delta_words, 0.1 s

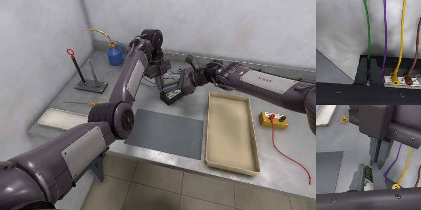R 37 500 513, -82 55 16, 19 0 98, 13. L 13 518 538, 17 96 -20, 77 0 64, 5. Camera 570, 0 77 64, 100 0 0

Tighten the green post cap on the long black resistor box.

R right 0 cw 11 close 4 L right 1 tipaway 0 close 1
